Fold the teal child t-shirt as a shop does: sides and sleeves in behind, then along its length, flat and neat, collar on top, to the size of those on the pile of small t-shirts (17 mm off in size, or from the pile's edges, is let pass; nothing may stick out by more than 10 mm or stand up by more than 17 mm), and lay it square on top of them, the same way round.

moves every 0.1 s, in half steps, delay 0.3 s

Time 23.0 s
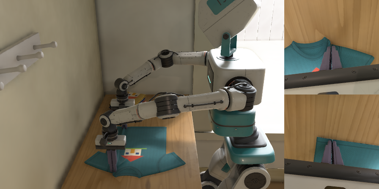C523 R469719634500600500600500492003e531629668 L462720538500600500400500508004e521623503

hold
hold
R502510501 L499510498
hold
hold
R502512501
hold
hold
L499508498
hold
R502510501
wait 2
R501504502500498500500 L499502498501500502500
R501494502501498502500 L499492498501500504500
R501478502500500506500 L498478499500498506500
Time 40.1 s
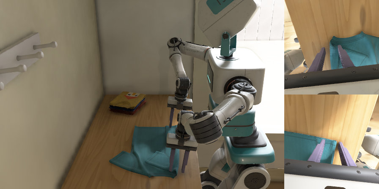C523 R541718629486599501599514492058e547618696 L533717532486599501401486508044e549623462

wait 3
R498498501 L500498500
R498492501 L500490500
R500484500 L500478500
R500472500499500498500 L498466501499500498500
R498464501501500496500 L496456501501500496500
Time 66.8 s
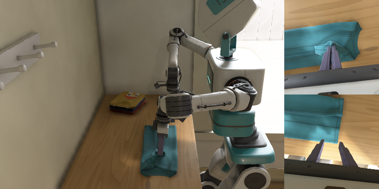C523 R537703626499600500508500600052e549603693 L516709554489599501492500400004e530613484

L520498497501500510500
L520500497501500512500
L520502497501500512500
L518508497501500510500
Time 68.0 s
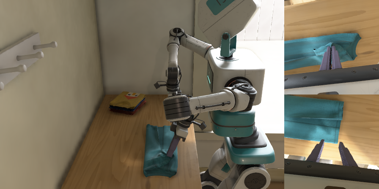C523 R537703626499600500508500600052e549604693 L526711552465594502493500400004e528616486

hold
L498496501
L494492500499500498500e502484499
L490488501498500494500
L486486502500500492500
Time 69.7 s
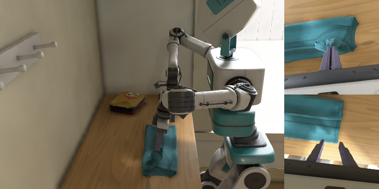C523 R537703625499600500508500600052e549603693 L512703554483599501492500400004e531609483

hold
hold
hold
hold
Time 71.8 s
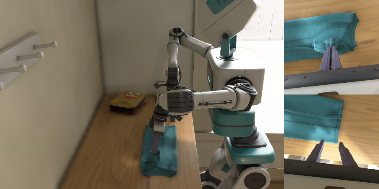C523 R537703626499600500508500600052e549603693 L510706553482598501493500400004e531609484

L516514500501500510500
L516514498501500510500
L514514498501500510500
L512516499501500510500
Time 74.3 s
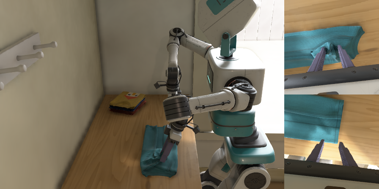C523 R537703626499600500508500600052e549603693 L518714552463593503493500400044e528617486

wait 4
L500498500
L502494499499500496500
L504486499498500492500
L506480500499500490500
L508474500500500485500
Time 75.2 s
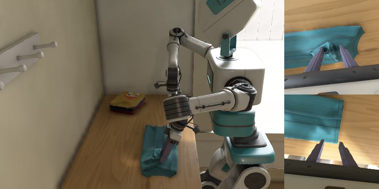C523 R537703625499600500508500600052e549603693 L518714552463593503493500400055e528617486

L510470497500500484500
L510470497498500484500
L508474500498500486500
L506480500499500488500
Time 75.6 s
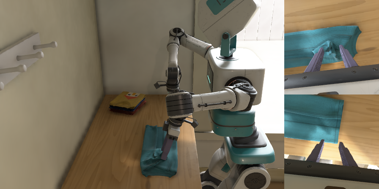C523 R537703625499600500508500600052e549603693 L520709552472596502493500400055e530612484

L504486501500500492500
L502492499e502488501
L500496500499500498500
hold
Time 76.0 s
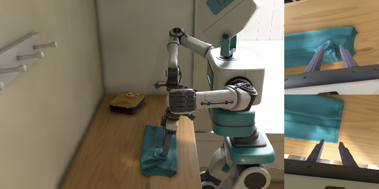C523 R537703625499600500508500600052e549603693 L522704552481598501493500400055e532608482

hold
hold
L502502499500500500493
L502502501499500498500
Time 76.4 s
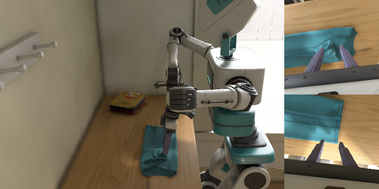C523 R537703626499600500508500600052e549603693 L522703552483599501493500400055e533606482

L502504501499500496500
L503508503500500494500
L503510503500500492493
L503512503500500492500
L505516503499500490493
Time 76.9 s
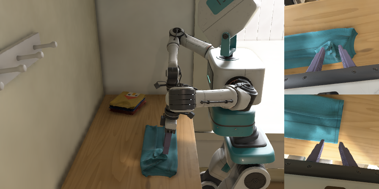C523 R537703626499600500508500600052e549603693 L522704552485599501493500400048e532607483

L502518501499500490500
L501518502500500492494
L501520502498500494500
L501522502498500494500
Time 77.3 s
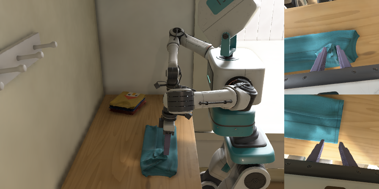C523 R537703626499600500508500600052e549603693 L523707553492600500493500400034e531609484

L500522500500500494500
L500520500
L500516500499500498500
L500512500499500498500
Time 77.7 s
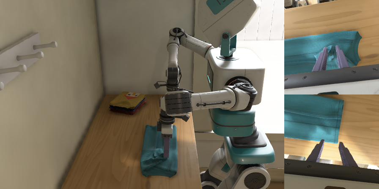C523 R537703626499600500508500600052e549603693 L523711553498600500493499400028e529612486

L500508500
L500504500
hold
hold
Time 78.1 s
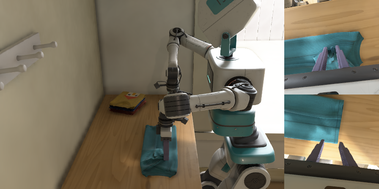C523 R537703626499600500508500600052e549603693 L523715553500600500492500400028e528614486

L500500500500500500493
hold
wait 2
L500500500500500500493
hold
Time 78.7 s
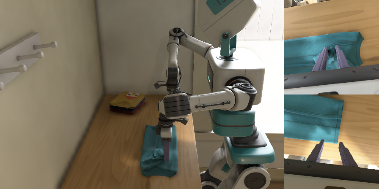C523 R537703625499600500508500600052e549603693 L523715553500600500493500400021e528614486

L500500500500500500495
hold
L500500500500500500497
hold
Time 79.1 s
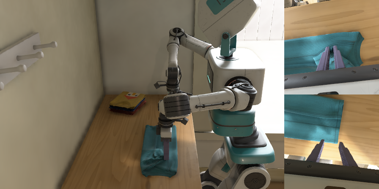C523 R537703625499600500508500600052e549603693 L523715553500600500493500400009e528614486

L500500500500500500497
hold
hold
L500500500500500500504
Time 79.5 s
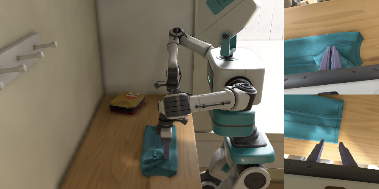C523 R537703625499600500508500600052e549603693 L523715553500600500493500400004e528614486

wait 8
L498494501
L498486501
L498478499501500502500
L495472497501500504500
L491466498501500504500
L487462499499500504500e509472495
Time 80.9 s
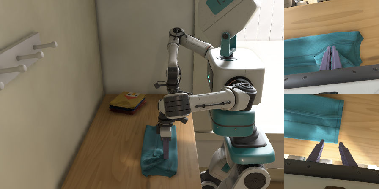C523 R537703625499600500508500600052e549603693 L523714553500600500493500400004e529614486

L487462499499500504500
L485464500
L481464499
L479466498500500500500
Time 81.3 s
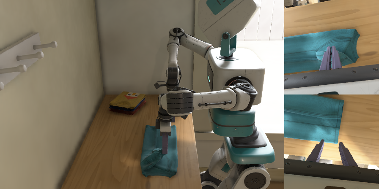C523 R537703625499600500508500600052e549603693 L521706553496600500493500400004e531609484

L477468498
L473470499
L469472500
L469474502
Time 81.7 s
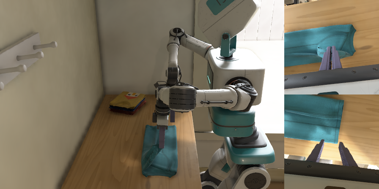C523 R537703625499600500508500600052e549604693 L517698553495600500492500400004e533605483

L473480501
L479484499
L484488500
L489492499
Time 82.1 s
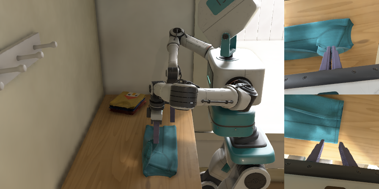C523 R537703626499600500508500600052e549604693 L511692553495600500492500400004e533604483

L496498499
hold
hold
L500500500
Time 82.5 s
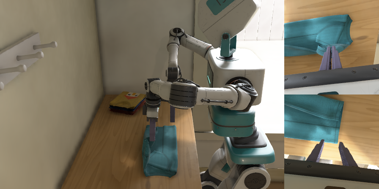C523 R537703626499600500508500600052e549604693 L507689553495600500492500400004e533603484

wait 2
L492502500
L483504498500496500500
L470506498499494498500e494500508
L460508496499492498500e490502515
L453512496501490498500e488508516
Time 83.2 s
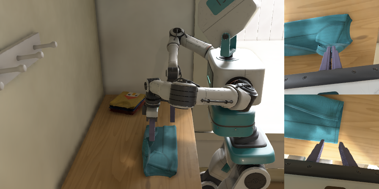C523 R537703625499600500508500600052e549604693 L506689553495600500492500400004e533603484

L451514497501486498500
L458514497499486498500
L470514498499486496500
L487512497502486499500
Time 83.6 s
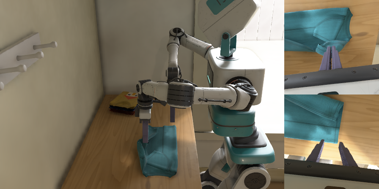C523 R537703626499600500508500600052e549603693 L498691552497600500499500400004e531604486

L501510498505486503500
L516510498507488504500
L527510499510488506500
L532510497510486506500
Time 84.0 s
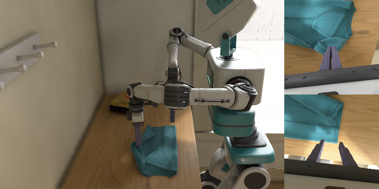C523 R537703626499600500508500600052e549603693 L491694552499600500510500400004e529607489

L534510497507486504500
L534510497507488504500
L531510498510488506500
L527512499510488506500
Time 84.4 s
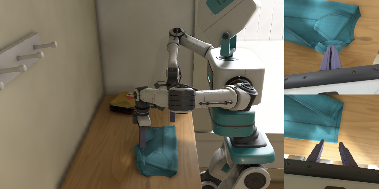C523 R537703625499600500508500600052e549603693 L496696551495600506520507402004e532607482

L525516500511490503500
L523516500511490503500
L520516499511490503500
L520518499512490505500
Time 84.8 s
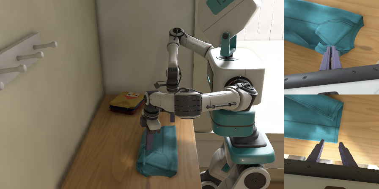C523 R537703625499600500508500600052e549603693 L503699550490599512528515405004e537609476

L520520499514490505500
L520518499514490505500
L519518501511490503500
L519518501512492505500
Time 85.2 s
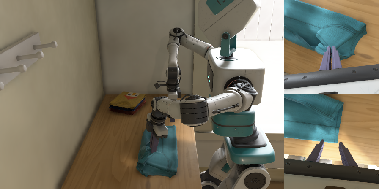C523 R537703626499600500508500600052e549603693 L508703550485597520535524409004e541613470

L518520499514494505500e527516476
L516520500514494505500
L516520500514494505500
L516520500514494507500
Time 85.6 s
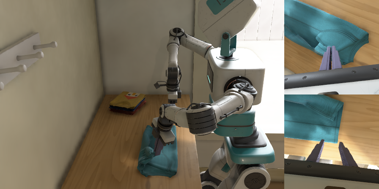C523 R537703626499600500508500600052e549603693 L512707550480594528540534415004e546617464

L516518500514496507500
L512516499512496505500e532528479
Re501502502 L510514499509496504500e529528484
L506508500507498502500e520516488
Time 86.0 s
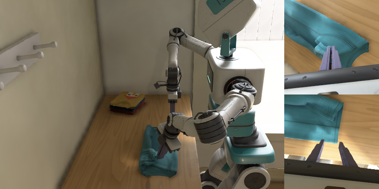C523 R537703626499600500508500600052e549603693 L516711550475589537542545421004e553622459

L506506500504498501500e512508492
hold
L500502500502500499500
hold
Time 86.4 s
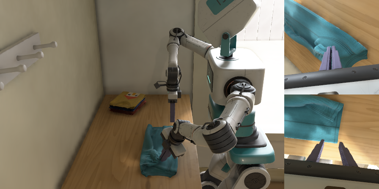C523 R537703625499600500508500600052e549604693 L518714550471586543542552426004e559627455

hold
hold
hold
hold
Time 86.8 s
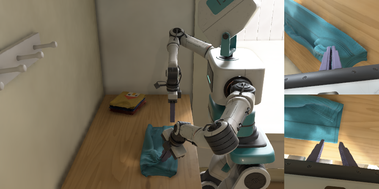C523 R537703626499600500508500600052e549604693 L519715550471585544543553427004e560628455

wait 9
L498492501498502501500
L494484502494504500500
L490474503489506499500
L485466504487508497500
L479460506482512496500
L476458504480514495500
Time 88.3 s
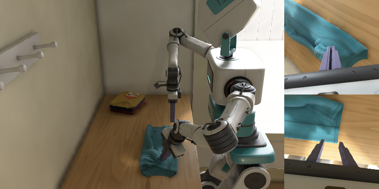C523 R537703625499600500508500600052e549604693 L518713550472586543541551425004e559627455

L474458505480514495500e456456537
L471462506482514496500e460456536
L469466506482516496500
L465470507484518496500
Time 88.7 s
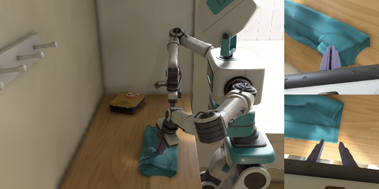C523 R537703626499600500508500600052e549604693 L514705551477591534536540415004e551620460

L462472506487520497500
L460470507487520497500
L458474505485518498500
L456476506485518498500
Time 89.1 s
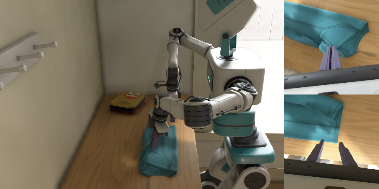C523 R537703625499600500508500600052e549604693 L507697553484596523526527407004e542612469

L458482505486520495500
L460488505486520495500
L460494505487520497500
L462500504491522498500
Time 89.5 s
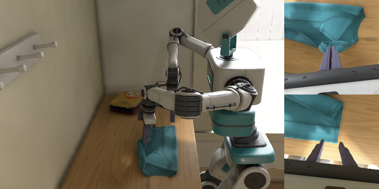C523 R537703626499600500508500600052e549604693 L498691554489598515512516402004e536608478

L464508504494522500500
L461512502496524499500
L461516502496524499500
L463520502493524498500
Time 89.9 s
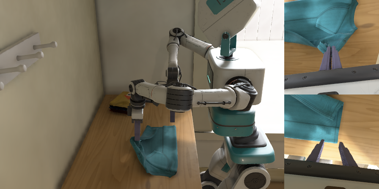C523 R537703626499600500508500600052e549604693 L489689555495600507496507400004e530607487

L466522503493524498500
L466524503496524499500
L466526503496524499500
L466526503496524499500
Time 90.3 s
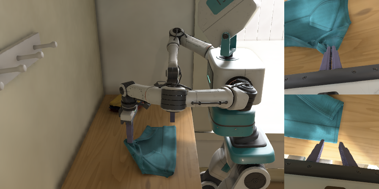C523 R537703625499600500508500600052e549604693 L481693556498600504478503403004e525611494

L468528503496524501500
L469530500498524501500
L471532500500524500500
L473536501501524502500
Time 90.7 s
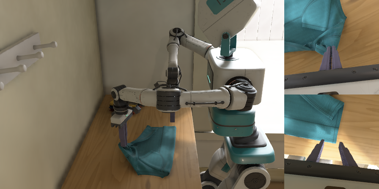C523 R537703625499600500508500600052e549604693 L473698557500600500460500408004e522615501

L473538501501524502500
L475536499501522502500
L479532499501518502500
L484526500500514500500
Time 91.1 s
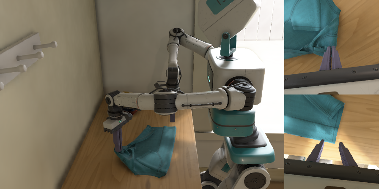C523 R537703625499600500508500600052e549604693 L467706557500600500444500417004e520621507

L490518501500510500500
L494512500501506502500
L496506501501504502500
hold
